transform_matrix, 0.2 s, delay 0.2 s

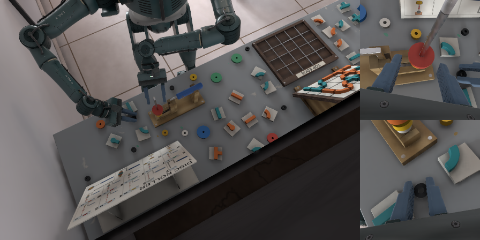R 501 -216 34, 12 69 -72, 99 -17 0, 19. L 479 -100 111, 70 -5 -71, -6 -100 1, 55. Base. Camera 897 -70 981, -34 5 -94, 21 98 -2
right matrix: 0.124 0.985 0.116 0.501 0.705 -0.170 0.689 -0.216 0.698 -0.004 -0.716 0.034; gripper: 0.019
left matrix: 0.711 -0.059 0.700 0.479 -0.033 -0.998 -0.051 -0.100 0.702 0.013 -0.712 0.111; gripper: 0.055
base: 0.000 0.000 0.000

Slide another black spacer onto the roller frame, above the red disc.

right matrix: 0.125 0.985 0.117 0.502 0.705 -0.171 0.689 -0.196 0.698 -0.003 -0.716 0.085; gripper: 0.010
left matrix: 0.673 -0.334 0.660 0.422 -0.228 -0.942 -0.245 -0.063 0.704 0.014 -0.710 0.111; gripper: 0.073
